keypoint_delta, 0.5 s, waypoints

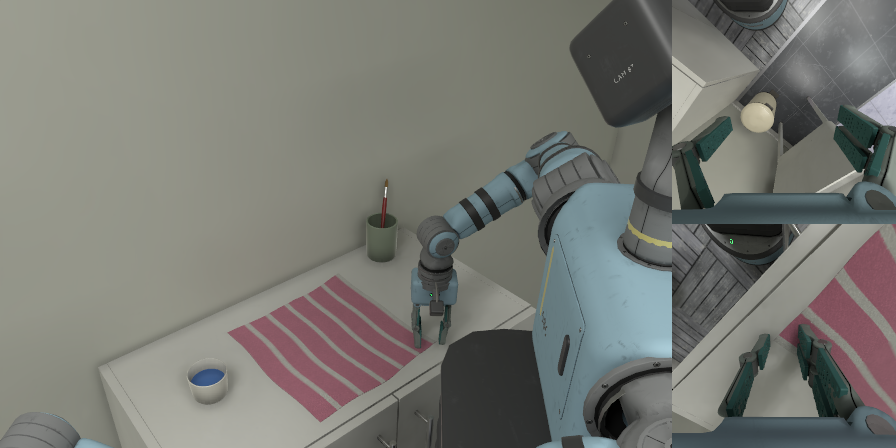R 171 851 943, 0 100 0, -100 0 7, 35. L -263 675 344, 0 100 0, -13 0 -99, 120. Camera 871, -1 53 85, 100 2 0

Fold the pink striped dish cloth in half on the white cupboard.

R500504500465500503535500497 L499501501500500499500501499
